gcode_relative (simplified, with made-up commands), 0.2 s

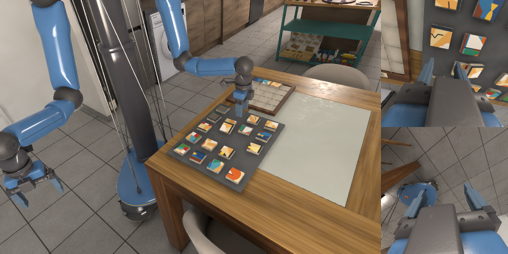R 445 -457 855, 0 0 -100, 0 -100 0, 94. L 419 371 827, -3 5 -100, 44 -90 -6, 51. Base. Camera 1068 -208 1452, -69 33 -64, 49 87 -8

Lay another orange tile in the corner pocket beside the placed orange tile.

T2 G91 G1 X11.2 Y-40.0 Z1.2 A4.4 B2.5 C-0.4 S65.9
